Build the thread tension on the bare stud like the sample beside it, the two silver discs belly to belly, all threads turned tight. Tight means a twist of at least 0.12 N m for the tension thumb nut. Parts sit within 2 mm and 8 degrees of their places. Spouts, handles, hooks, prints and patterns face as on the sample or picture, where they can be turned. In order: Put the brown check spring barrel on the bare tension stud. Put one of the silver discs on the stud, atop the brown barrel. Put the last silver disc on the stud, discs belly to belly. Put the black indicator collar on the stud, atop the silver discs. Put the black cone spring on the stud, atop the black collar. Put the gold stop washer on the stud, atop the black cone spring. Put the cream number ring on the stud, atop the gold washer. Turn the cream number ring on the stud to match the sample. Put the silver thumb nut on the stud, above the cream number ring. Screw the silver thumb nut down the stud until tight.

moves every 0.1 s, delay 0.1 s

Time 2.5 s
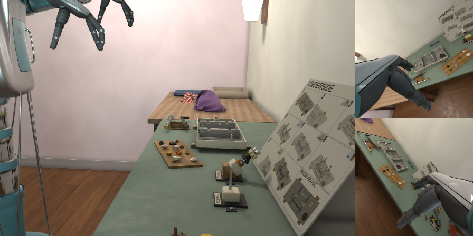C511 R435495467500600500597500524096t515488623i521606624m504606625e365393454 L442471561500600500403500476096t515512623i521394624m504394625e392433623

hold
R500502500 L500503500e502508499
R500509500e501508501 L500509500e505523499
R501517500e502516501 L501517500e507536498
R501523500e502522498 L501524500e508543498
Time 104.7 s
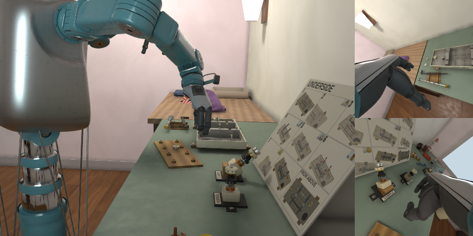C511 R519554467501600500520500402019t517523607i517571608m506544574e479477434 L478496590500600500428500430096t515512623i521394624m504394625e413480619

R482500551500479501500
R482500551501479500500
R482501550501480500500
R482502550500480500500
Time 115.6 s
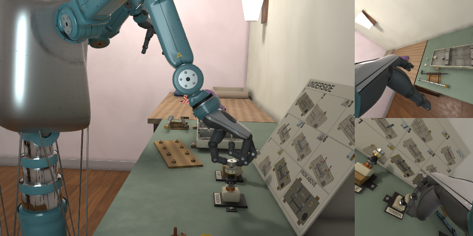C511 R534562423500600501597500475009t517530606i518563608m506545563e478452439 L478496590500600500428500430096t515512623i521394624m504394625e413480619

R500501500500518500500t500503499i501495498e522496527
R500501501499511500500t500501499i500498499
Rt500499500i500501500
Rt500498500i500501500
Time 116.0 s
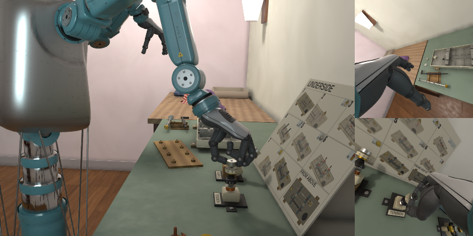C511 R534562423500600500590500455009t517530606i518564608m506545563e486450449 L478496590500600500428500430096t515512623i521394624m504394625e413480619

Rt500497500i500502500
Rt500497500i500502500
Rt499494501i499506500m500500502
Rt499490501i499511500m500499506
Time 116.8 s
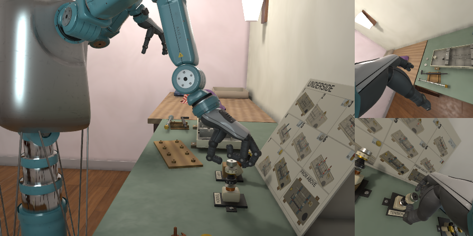C511 R534562423500600500590500456028t516517607i516577607m506544570e487450449 L478496590500600500428500430096t515512623i521394624m504394625e413480619

Rt500498501i499502502
R498497501t499493509i498508510
R496493503t499490514i499512517m500500501
R495491504t499490514i500509514e500491506
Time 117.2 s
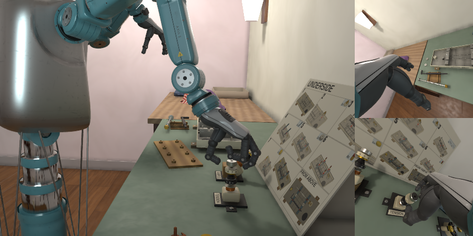C511 R533562423500600500590500456036t516512613i515583615m506544574e487449449 L478496590500600500428500430096t515512623i521394624m504394625e413480619

R494492504t501494508e501491508
R493494504t502498504i500500502e501492508
R492495504t502500501e501493507
R492496504t501499500e502494507
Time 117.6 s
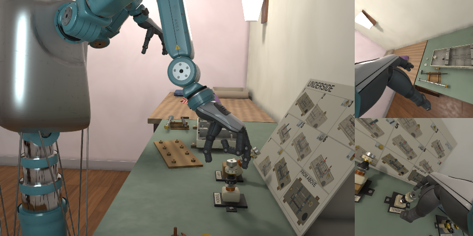C511 R531558425500600500590500456047t516504624i515590625m506544574e487445452 L478496590500600500428500430096t515512623i521394624m504394625e413480619

R491499504t498499500e502496506
R490500500
R488500497
R487500498
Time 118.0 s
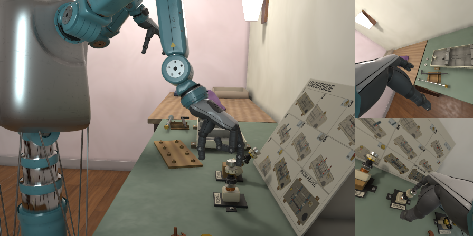C511 R527558426500600500590500456050t515504624i515593625m506544574e487444454 L478497590500600500428500430096t515512623i521394624m504394625e413480619

R487501500
R489501504i501493501
R491500509i502492501
R496500512i503492501
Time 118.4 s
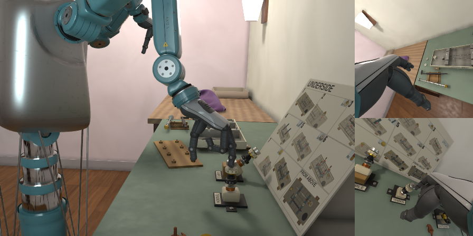C511 R522558425500600500589500455050t515504625i513593625m506544574e486443454 L478496590500600500428500430096t515512623i521394624m504394625e413480619

R500501514i504494501
R506501513
R509501510i503502500e506501509
R511500504i501503500e506502508
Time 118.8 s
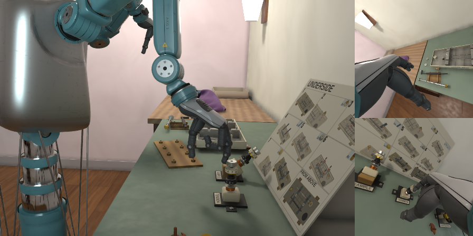C511 R522558430500600500589500455045t515504625i516584626m506544574e488442456 L478496590500600500428500430096t515512623i521394624m504394625e413480619

R511500500i501505500e504503504
R510500496i500507500e502503500
R508500492i499507499e500503497
R504501489i499508499
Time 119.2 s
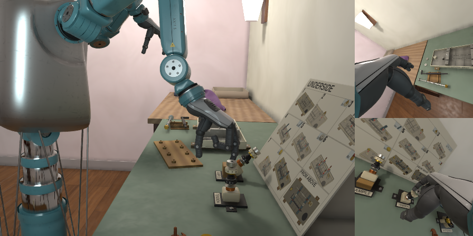C511 R526558430500600500590500456047t515503625i518587626m506544574e490443459 L478496590500600500428500430096t515512623i521394624m504394625e413480619

R500501488
R495500489i498502499
R492500492i497499500
R490500496i497497500
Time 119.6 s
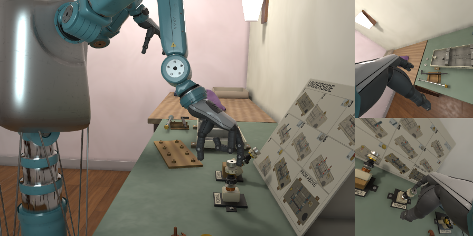C511 R526558426500600500590500456051t515503625i517596625m506544574e489444456 L478496590500600500428500430096t515512623i521394624m504394625e413480619

R488500499i498495501
R489500504i499493501
R491500508i500491501
R496500512i502491501
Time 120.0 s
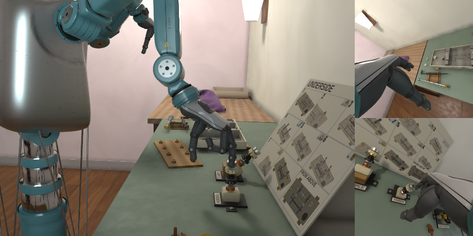C511 R522558425500600500589500455051t515504625i512595624m506544574e488443455 L478496590500600500428500430096t515512623i521394624m504394625e413480619

R500501514i503493501
R506501513i504497501
R509501510
R511500505i502503500
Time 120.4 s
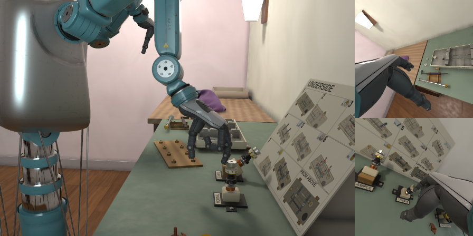C511 R522558430500600500589500455045t515503625i515584626m506544574e489443458 L478496590500600500428500430096t515512623i521394624m504394625e413480619

R512500501i501506500
R511500495i500508500
R508500492i499508500
R504500489i498508499
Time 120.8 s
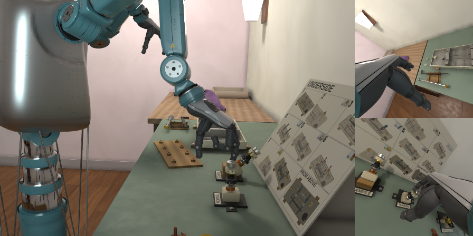C511 R527558430500600500590500456047t515503625i518587626m506544574e490443459 L478496590500600500428500430096t515512623i521394624m504394625e413480619

R500500488
R495500489500501500500i498501499
R492500491
R490500495i498496500
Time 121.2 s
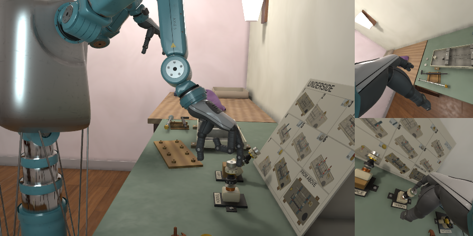C511 R526558426500600500590500456051t515503625i516596625m506544574e489444456 L478496590500600500428500430096t515512623i521394624m504394625e413480619

R489500499i499494501
Ri499492501
R497500502i501491501
Ri502492501
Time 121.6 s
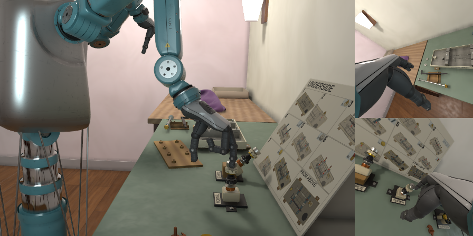C511 R523558425500600500589500455050t515503625i513593625m506544574e488444455 L478496590500600500428500430096t515512623i521394624m504394625e413480619

hold
Ri503496501
R501500502
Ri503498501
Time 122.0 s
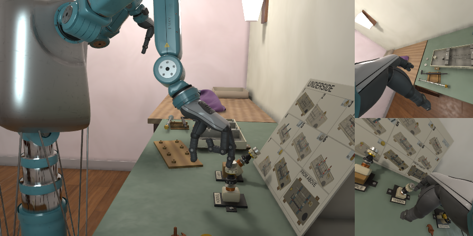C511 R522558425500600500589500455048t515503625i513589625m506544574e488444455 L478496590500600500428500430096t515512623i521394624m504394625e413480619

Ri503498501
R501500503i504498500
R498501506i504499500
R496501509
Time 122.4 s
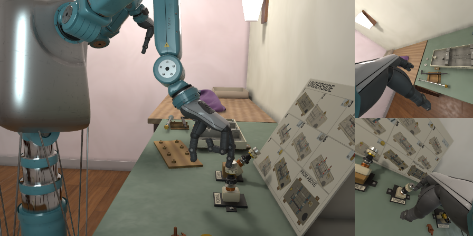C511 R522558425500600500589500454048t515503625i514588625m506544574e488444455 L478496590500600500428500430096t515512623i521394624m504394625e413480619

R497501512
R501501513i503501500
R506501513i503503500
R508501509i502505500
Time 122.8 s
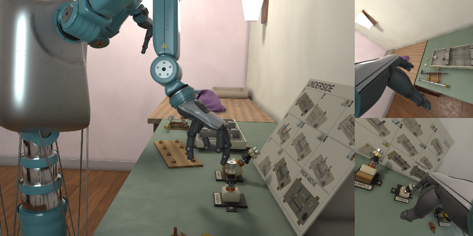C511 R521558429500600500589500455046t515503625i517585626m506544574e489443457 L478496590500600500428500430096t515512623i521394624m504394625e413480619

R510500506i501506500
R512500502i500508500
R512500498i500508500
R509500494i499507499
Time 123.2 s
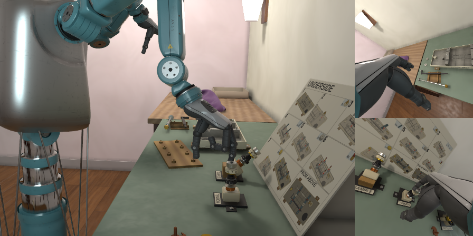C511 R525559431500600500590500455048t515503625i518589626m506544574e490443459 L478496590500600500428500430096t515512623i521394624m504394625e413480619

R506500491i499505499e501503499
R503500490e502504500
R499500490i498502500
R495500490i497500500
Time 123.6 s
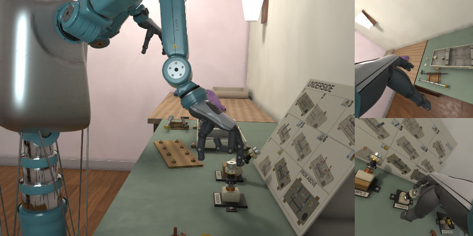C511 R527559428500600500590500456050t515504625i518594625m506544574e490445458 L478496590500600500428500430096t515512623i521394624m504394625e413480619

R492500493i497498500
R490500496i497496500
R488501500i496494500
R488501503i497491501
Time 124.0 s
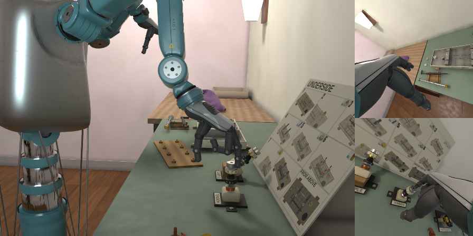C511 R525559425500600500590500456053t515504625i516599624m506544574e489445456 L479496590500600500428500430096t515512623i521394624m504394625e413480619

R489500506i498488501
R490500509i499484502
R493500513i501481502
R497500515i503477503
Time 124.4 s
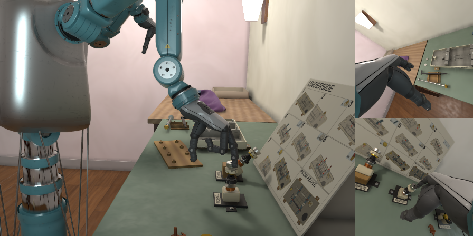C511 R522559427500600500589499455056t515503625i511604622m506544574e490444457 L479496590500600500428500430096t515512623i521394624m504394625e413480619

R501501516i505473504
R505502515i505470503
R508502514i506470503
R509500514i506470502
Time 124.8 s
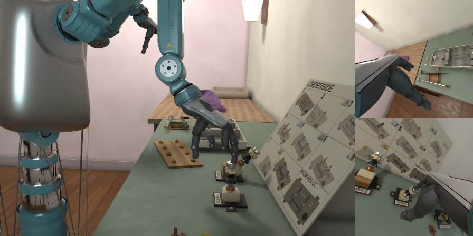C511 R524557429501600498588498453053t515504625i511599623m506544574e491443461 L478496590500600500428500430096t515512623i521394624m504394625e413480619

R509497507i506471501
R510496492i503486500
R515496483i499512501
R515499481i498518501
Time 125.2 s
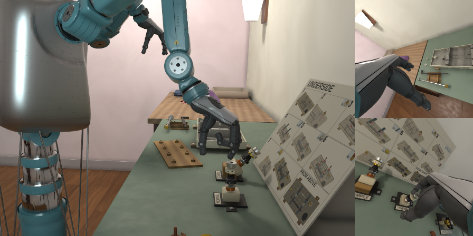C511 R529556430500600500589500455039t515504625i517572625m506544574e490442461 L478496590500600500428500430096t515512623i521394624m504394625e413480619

R513501484i498516500
R510501488
R506500493
hold
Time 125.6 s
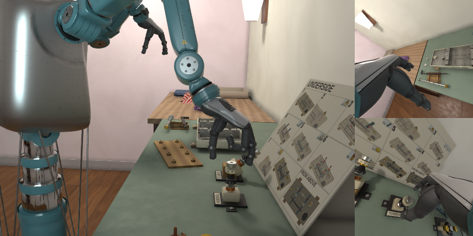C511 R534556423500600500589500455048t515504625i515589626m506544574e489445455 L478496590500600500428500430096t515512623i521394624m504394625e413480619

hold
hold
Rt500499500i500501500
Rt500496500i502505500m499501511
Rt500491500i505510500m498514535
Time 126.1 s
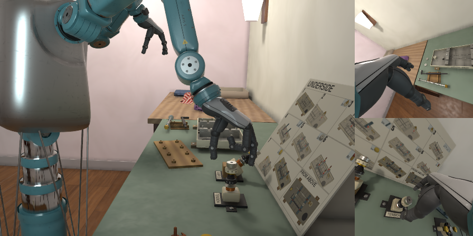C511 R534556423500600500589500455049t515503625i515590626m506544575e488445455 L478496590500600500428500430096t515512623i521394624m504394625e413480619

Rt500487499i506511500m499537547
Rt500489498i506510498m501557536
Rm502548515
Rm502528502
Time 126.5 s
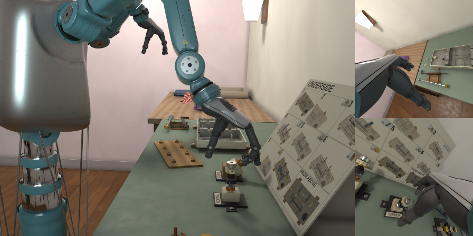C511 R534556423500600500589500455091t515490623i522603625m505589626e488445455 L478496590500600500428500430096t515512623i521394624m504394625e413480619

hold
Ri501501500
hold
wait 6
R500501500500490500500t500510502i500492502m500497500
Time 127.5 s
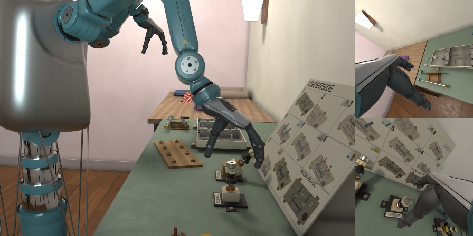C511 R534556423500600500589500455096t515488623i524606624m507606626e488445455 L478496590500600500428500430096t515512623i521394624m504394625e413480619

R500502500500480500500t500515502i500486502m500491500
R500503500500476500500t500516501i500485501m500489500
R500502500500476500500t500512500i500490500m500489500
R500502500500476500500t500511500i500491500m500489500e485510478
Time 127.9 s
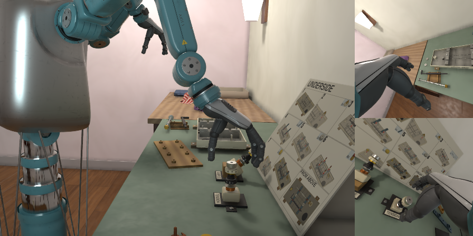C511 R534557423500600500597500477079t515502625i524593626m507598626e483446446 L478496590500600500428500430096t515512623i521394624m504394625e413480619

R500502500500475500500t500513500i500490500m500489500
R499502500500475500500t500514500i500490500m500488500
R499502501500475500500i500490500m500488500
R499502501500475500500t500502500i500495500m500488500
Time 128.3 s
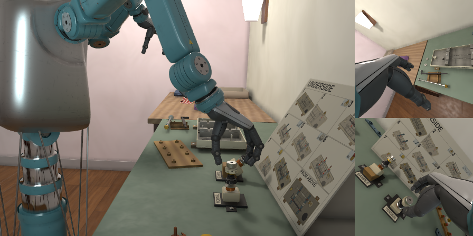C511 R534557423500600500599500513050t515517625i524580626m507584626e479450441 L478496590500600500428500430096t515512623i521394624m504394625e413480619

R500501500500476500500t500502500i500494500m500494500
R500502500500476500500t500499500i500498500
R500502500500476500500t501507499i499494499m500497499
R500502500500476500500t500501500i500498500m500497500
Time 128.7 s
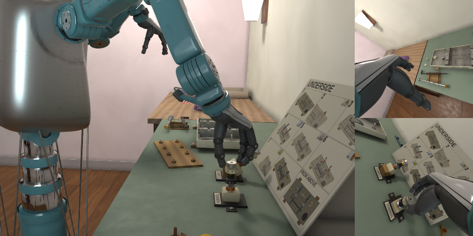C511 R534558423500600500588500547038t515521625i524573626m507574626e482456441 L478496590500600500428500430096t515512623i521394624m504394625e413480619

R499502500500477501500t501506499i500495499m500496499
R499502500500486501500t500499500i500501500m500499500
R500501500500495500500i500501500
hold
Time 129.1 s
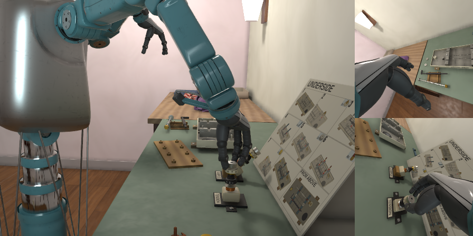C511 R534559423499600500570500571030t516525624i524569625m507570625e484463440 L478496590500600500428500430096t515512623i521394624m504394625e413480619

Rm500501500
hold
Rt500502500i500497500m500497500
Rt500504500i500495500m500495500
Ri500495500
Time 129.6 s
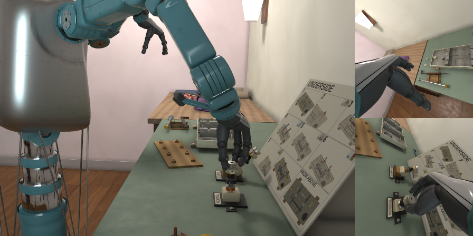C511 R534559423500600500570500571030t515524624i524569625m507569625e484463440 L478496590500600500428500430096t515512623i521394624m504394625e413480619

Rt500504500i500495500m500495500
Rt500503500i500495500m500495500
Rt500503500i500495500m500495500
Rt500498500i500495500m500495500
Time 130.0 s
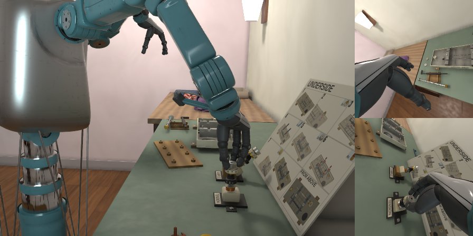C511 R534559423500600500570500571020t516528624i524563626m507563625e484463440 L478496590500600500428500430096t515512623i521394624m504394625e413480619

Ri500494500m499500500
Rt500507499i500497499m499498499
Rt501519495i498493496m499493496
Rt502522494i498491496m500490496
Rt501517495i498491497m500492497
Rt501518494i498490496m500491496
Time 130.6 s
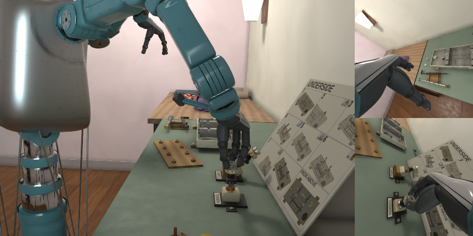C511 R534559423500600500570500571015t516530624i524560625m506560625e484463440 L478496590500600500428500430096t515512623i521394624m504394625e413480619

hold
hold
R500500500500510500500i498490497
R501500500500520500500
R501499500500525500500
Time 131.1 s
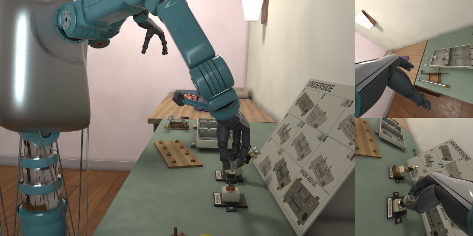C511 R534559423500600500574500568015t516530624i524560625m506560624e484462441 L478496590500600500428500430096t515512623i521394624m504394625e413480619

R501500500500525500500t501520493
R501500500500525500500t502522492i498489496m499490496
R501499499500524500500t502525491i498488495m499489495
R501499499500524499500t503527489i498487494m500488494
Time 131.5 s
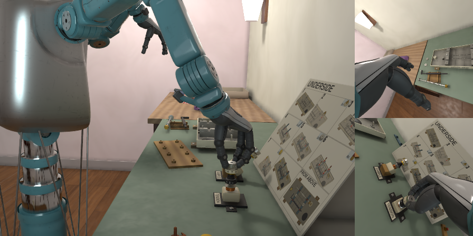C511 R534559423500600500593500537015t515530624i524559625m506560624e482455441 L478496590500600500428500430096t515512623i521394624m504394625e413480619

R501500499499525499500i498487495e492489498
R501499499499525500500
R501499500500524500500e500492504
R501499500501524500500e511492515
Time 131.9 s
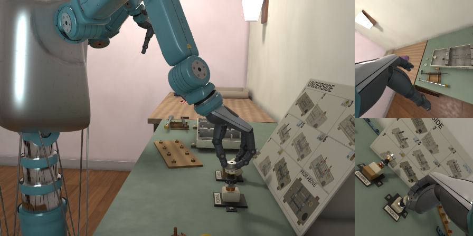C511 R534559423500600500600500501014t515530624i525559625m507560624e478450440 L478496590500600500428500430096t515512623i521394624m504394625e413480619

R501499500500525500500
R501499500500525500500
R501499500500525500500
R501499499500525500500e525499539
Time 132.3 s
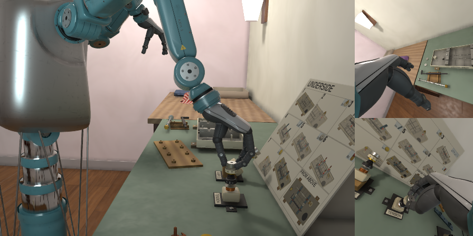C511 R534559423500600500594500466014t514531624i525558625m507561625e485447449 L478496590500600500428500430096t515512623i521394624m504394625e413480619

R500499499500525500500e526502543
R500499499500525500500t506527490m498486494
R500499499500525500500
R500499500500525500500
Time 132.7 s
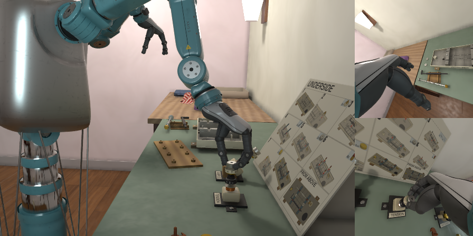C511 R534559423500600501576501435014t513531624i525558625m507561625e496448465 L478496590500600500428500430096t515512623i521394624m504394625e413480619

R500500500499525500500
R500500500499525500500
R500500499500525500500
R500499499500525500500
